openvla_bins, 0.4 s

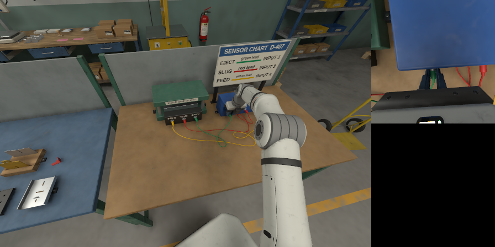R 286 -62 885, -6 45 89, 98 -16 14, 13. Base. Head 61 49. Camera 679, 0 -65 -76

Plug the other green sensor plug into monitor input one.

126 122 133 128 128 128 0 128 128 128 128 128
